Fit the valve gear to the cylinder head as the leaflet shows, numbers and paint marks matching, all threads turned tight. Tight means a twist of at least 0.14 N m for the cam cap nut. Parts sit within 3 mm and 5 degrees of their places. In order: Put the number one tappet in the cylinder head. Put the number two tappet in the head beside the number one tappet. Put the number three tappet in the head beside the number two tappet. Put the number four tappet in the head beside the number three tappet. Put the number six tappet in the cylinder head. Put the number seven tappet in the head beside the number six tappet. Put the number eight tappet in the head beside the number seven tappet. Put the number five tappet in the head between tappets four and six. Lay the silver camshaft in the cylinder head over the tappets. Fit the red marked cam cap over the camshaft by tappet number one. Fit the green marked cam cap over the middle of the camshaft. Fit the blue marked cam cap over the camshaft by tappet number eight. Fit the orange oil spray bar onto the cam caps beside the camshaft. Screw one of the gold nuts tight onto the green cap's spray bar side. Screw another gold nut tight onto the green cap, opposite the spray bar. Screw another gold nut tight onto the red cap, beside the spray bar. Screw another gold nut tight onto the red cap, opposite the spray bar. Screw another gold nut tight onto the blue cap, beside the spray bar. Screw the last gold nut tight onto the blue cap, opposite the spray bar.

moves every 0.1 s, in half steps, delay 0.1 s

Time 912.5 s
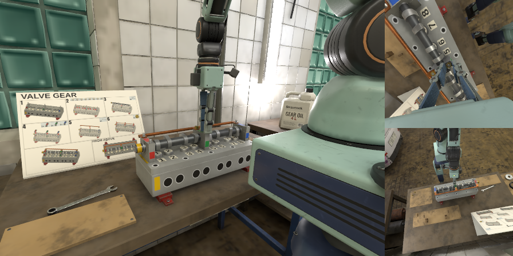C516 R509536402500600500534500406021e529402345

R551468523499462502500
R584482539500438500500
R604492547500424500500
R610498549500418500500
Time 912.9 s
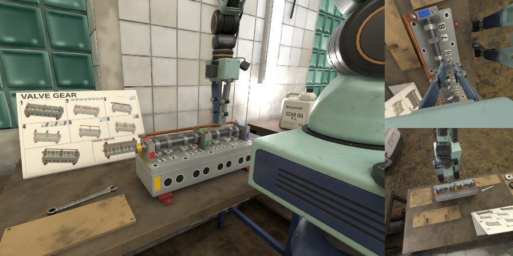C516 R522530408500600500564500423021e538399346

R610500549500418500500
R611502550501418498500
R610502549503418499500
R607504550503418499500
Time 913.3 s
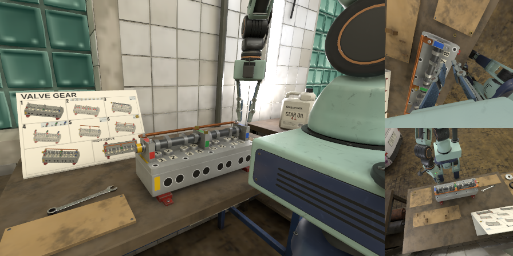C516 R546530419499600499596500474021e546399355

R610512549501416498500
R610518549501416498500
R606524548501418498500
R604530547503418499500
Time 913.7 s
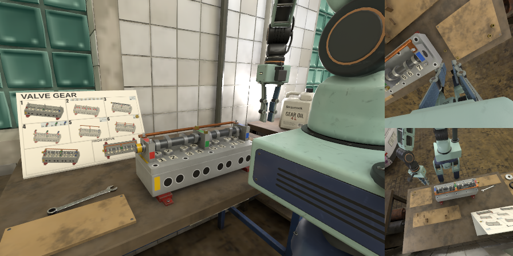C516 R570533430499600499594501535021e553402366

R604538547503416499500
R602544546503418499500
R602546546503418499500
R600548545503420499500
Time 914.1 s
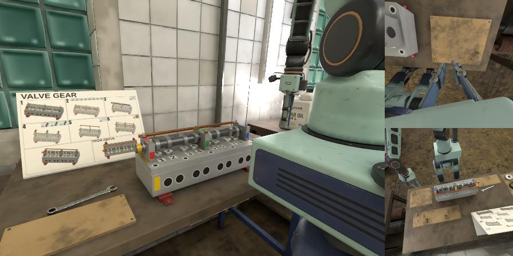C516 R592542440499600499556501583021e566409380

R593558542503426499500
R580570537503434499500e564560550
R557578525503452499500
R534578516503472499500
